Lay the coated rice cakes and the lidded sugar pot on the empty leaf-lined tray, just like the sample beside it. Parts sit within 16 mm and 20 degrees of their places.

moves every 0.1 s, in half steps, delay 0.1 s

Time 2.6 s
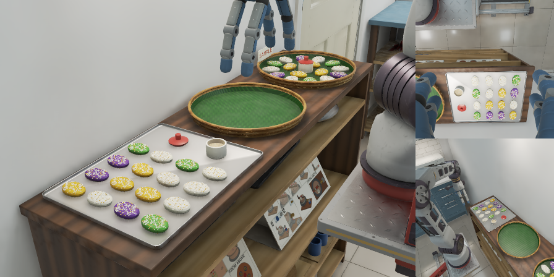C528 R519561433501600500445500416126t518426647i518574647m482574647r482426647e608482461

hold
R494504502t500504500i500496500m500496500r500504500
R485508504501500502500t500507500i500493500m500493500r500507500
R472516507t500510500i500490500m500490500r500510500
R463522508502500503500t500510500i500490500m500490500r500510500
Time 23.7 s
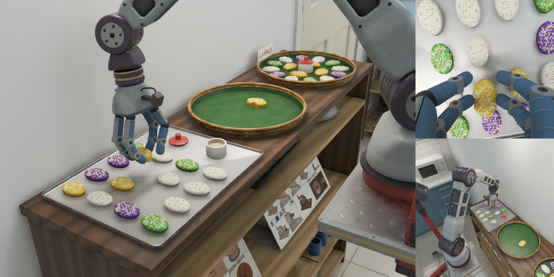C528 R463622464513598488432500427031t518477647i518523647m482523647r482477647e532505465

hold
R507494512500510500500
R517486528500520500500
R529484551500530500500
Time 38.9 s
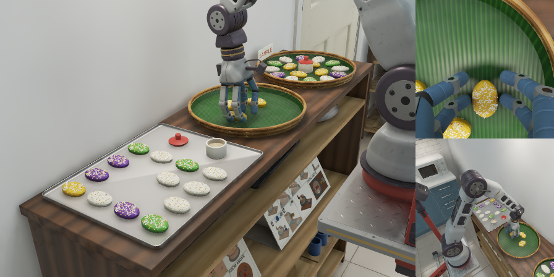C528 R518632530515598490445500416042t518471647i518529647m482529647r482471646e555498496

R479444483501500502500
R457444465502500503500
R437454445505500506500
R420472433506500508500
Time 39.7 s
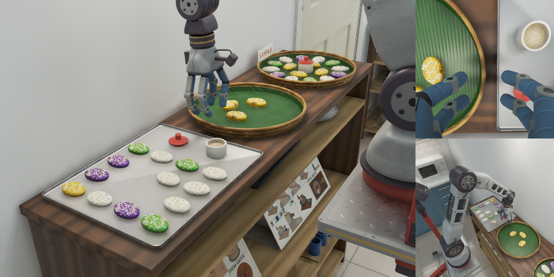C528 R494618510508600496445501416046t518469647i518531647m482530647r482469646e555494481

R412500426506500511500
R411500425506500511500
R412500426505500509500
R411502428505500509500
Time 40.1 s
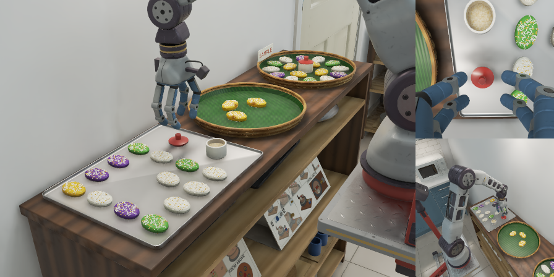C528 R476618495501600500445501416046t518469647i518531647m482530647r482469646e548496475

R411500428505500509500
R409498426506500511500
R411500428506500511500
R412500426506500511500
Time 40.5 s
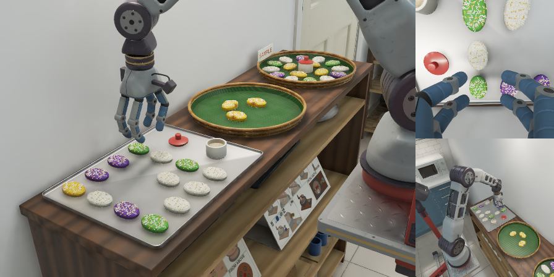C528 R458618480495600504445501417046t518469647i518531647m482530647r482469646e539500468

R412500426505500509500
R411500425505500509500
R411506428505500509500
R413512428505500509500
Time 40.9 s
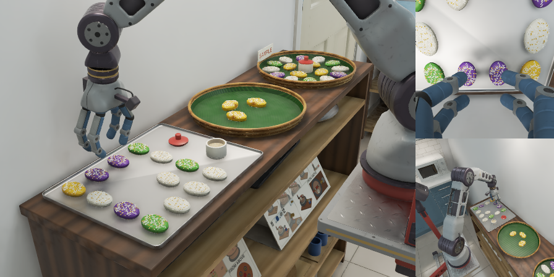C528 R440618465489599508445501417046t518469647i518531647m482530647r482469646e530506460

R422522436505500509500
R435530446505500509500
R457536465503500508500
R478536482502500506500
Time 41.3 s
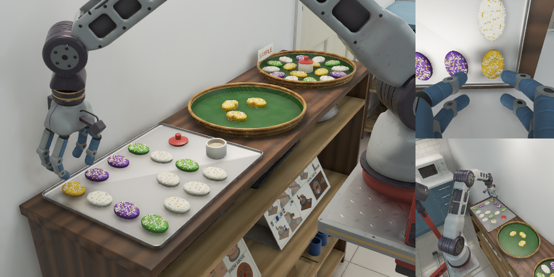C528 R425623452484598511445500417046t518469647i518531647m482530647r482469646e520516453

R492524493
hold
hold
hold
R501502502
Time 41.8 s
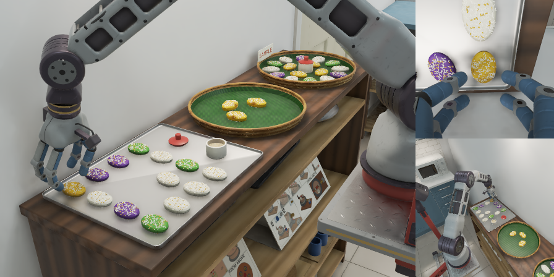C528 R424627451482598512445500417046t518469647i518531647m482530647r482469646e517519451

R500506503500502500500
R500512503500504500500
R500512503500506500500
R500512503
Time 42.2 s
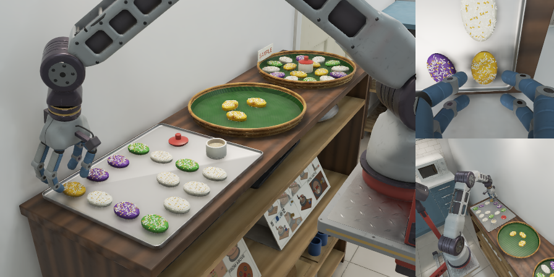C528 R424629451482598512443500418046t518469647i518531647m482530647r482469646e517519452

R498510501
R500510500
R500508500
R500508500
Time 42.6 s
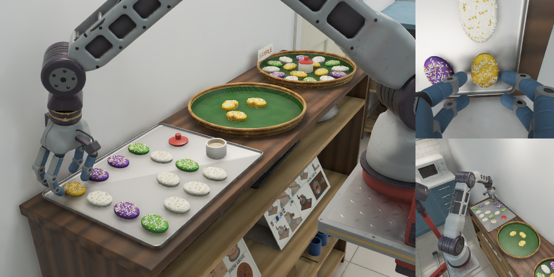C528 R424631451482598513442500418046t518469647i518531647m482530647r482469646e516520452

R500510500
R500510500
R500510500
R500506500
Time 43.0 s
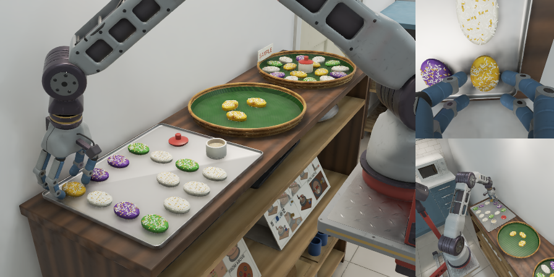C528 R423633451482598512442500418045t518469647i518530647m482530647r482469646e515521452

R500500500
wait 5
Rt500503500i500497500m500497500r500502500
R502498499t500505500i500495500m500495500r500505500
Rt500506500i500495500m500495500
Rt500505500i500495500m500495500r500505500
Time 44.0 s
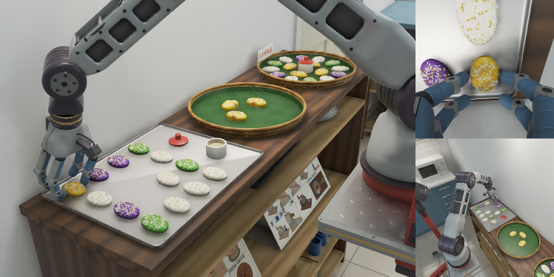C528 R424633451482598512442500418039t518473647i518528647m482527647r482472646e515521451

Rt500502500i500498500m500498500r500501500
Rt500502500i500497500m500498500r500502500
Rm500498500
hold
Rt500502499i500497499r500502500
R500498500m500499500
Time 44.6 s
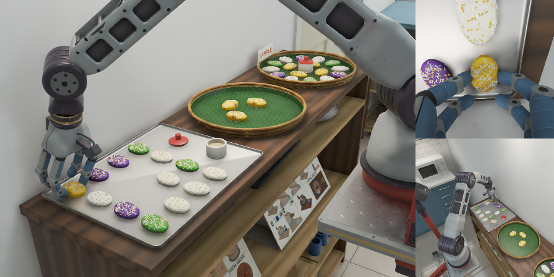C528 R424633451482598512442500418032t518476647i518524647m482522647r482476646e515521451

R500490500
R500478500t500502500
R500464500
R500456500
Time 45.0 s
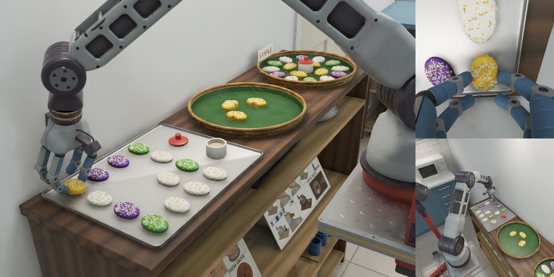C528 R424630451482598512442500418031t518477647i518524647m482522646r482477646e516520451

R500456500m500499500
R500464500
R500478500
hold
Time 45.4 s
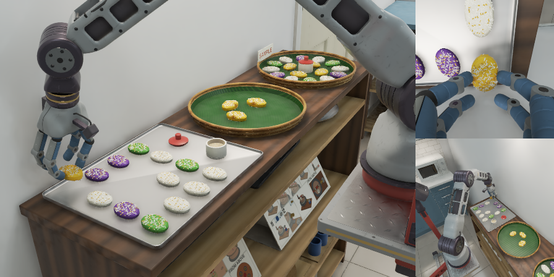C528 R424621451482598513442500418030t518477647i518524647m482521646r482477646e519517452

hold
hold
R513494510500508500500
R528486523500518500500m500501500
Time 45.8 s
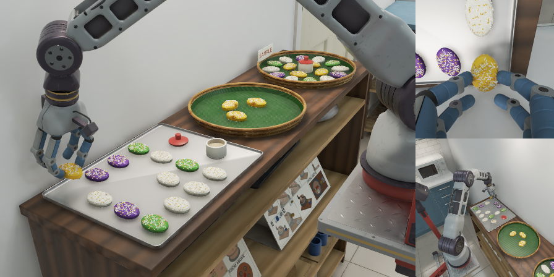C528 R424621451482598513442500419030t518477647i518524647m482521646r482477646e519517452

R551484539500526500500
R568490551500530500500
R582494563500534500500
R589498568500534500500
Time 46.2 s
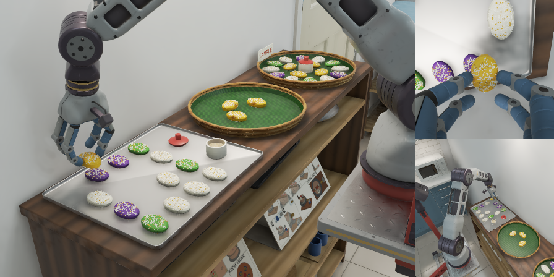C528 R435619460484598516428500431030t518477647i518524647m482522646r482477646e525510454

R590500569502534499500
R591500568500534497500
R591500568499534498500
R591500568500534500500
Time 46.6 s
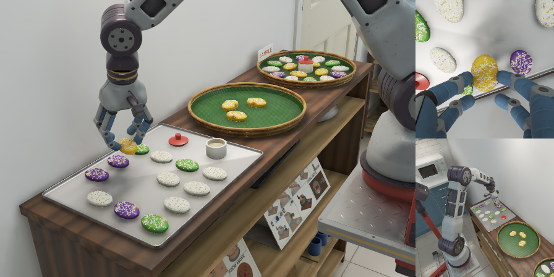C528 R453618475489598519413500450030t518477647i518524646m482522646r482477646e535502460

R590500569502534499500
R590500569502534499500
R591500571500534500500
R593500570500534500500
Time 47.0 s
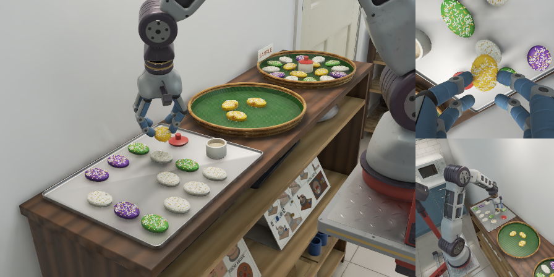C528 R471618489493598521404500472030t518477647i518524646m482522646r482477646e545496465

R591500571499534498500
R590500569500534497500
R590500569502532499500
R590498569502532499500
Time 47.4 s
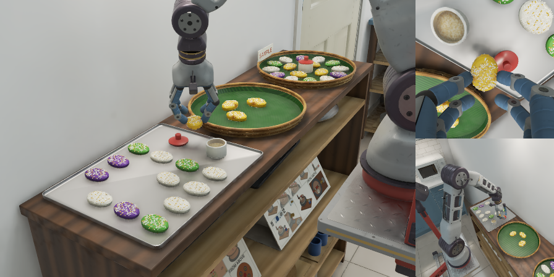C528 R490618504499598522400500496030t518477647i518524646m482522646r482477646e555492470

R591498571500534500500
R590500569500534500500
R591500568502534499500
R591502568500534497500
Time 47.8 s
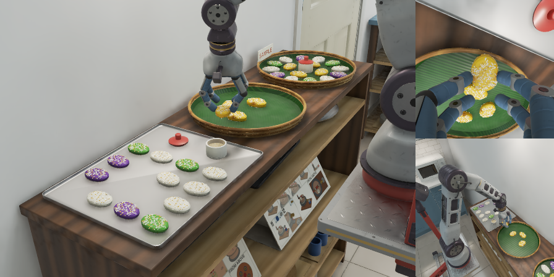C528 R508618519503598521402499519030t518477647i518524646m482522646r482477646e564489475

R591504571500534497500
R590508569502534499500
R579516562502530499500
R566526552500528500500
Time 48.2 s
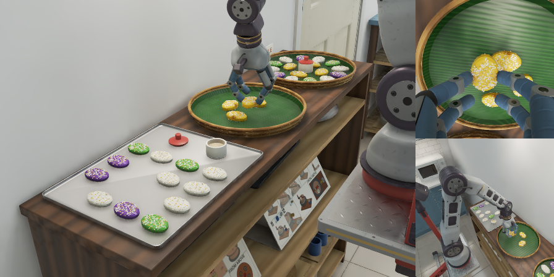C528 R527619533509598520409500542030t518477647i518524646m482522646r482477646e570488480

R544534534500522500500
R525534519502516499500
R509522508502508499500
hold
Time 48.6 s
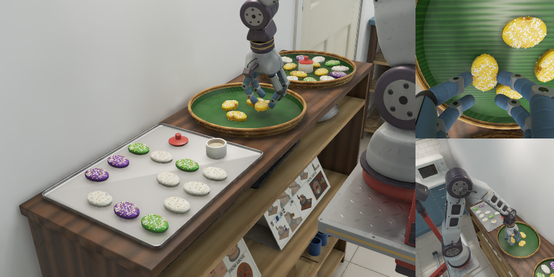C528 R535626540512598518416500555030t518477647i518524646m482522646r482477646e569490486

hold
hold
hold
R499510498
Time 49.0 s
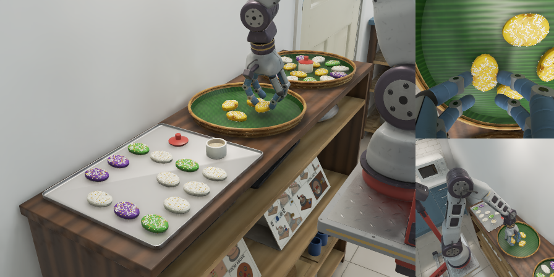C528 R535626540512598518416500555030t518477647i518524646m482522646r482477646e569490487

R499518498
R500522500
R500518500
R500516500
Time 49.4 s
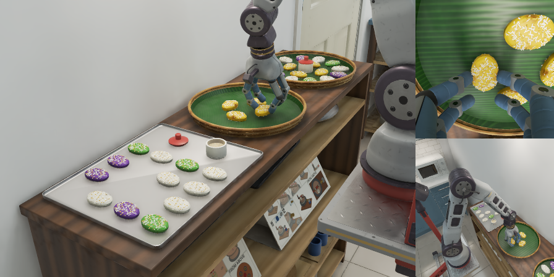C528 R535629540512598518416500555030t518477647i518524646m482522646r482477646e567491489

R500512500
R500506500
hold
hold
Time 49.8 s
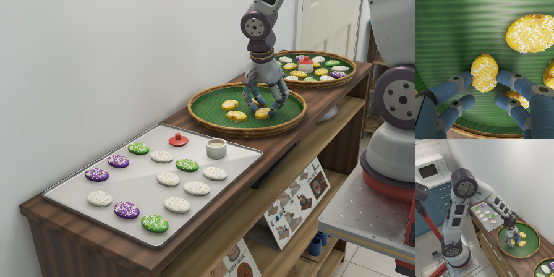C528 R535632540512598518416500555030t518477647i518523646m482522646r482477646e566492490

Rt500501500i500499500r500499500
Rt500498500i500501500m500503500r500497500
Rt500495500i500504500m500506500r500495500
Rt500494500i500505500m500506500r500495500
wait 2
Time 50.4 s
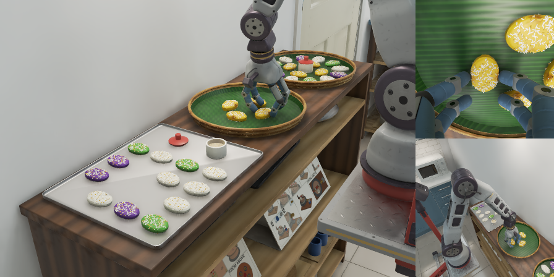C528 R535632540512598518416500555039t518472647i518527647m482527647r482473646e566492490

Rm500501500
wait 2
R500488500t500498500i500502500m500502500r500498500
R499474498500498500500
R494456492498492501500
R483450485497482502500
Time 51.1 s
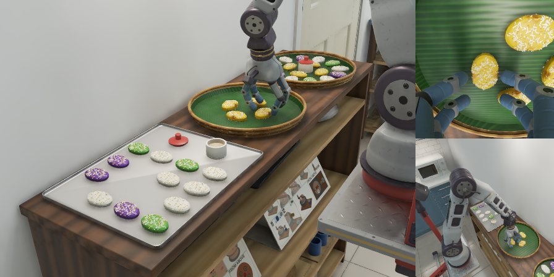C528 R535629539512598518416500555044t518470647i518530647m482529647r482470646e567491489

R469454471492472503500
R455466459492466503500
R448478449491462505500
R445486446490462503500
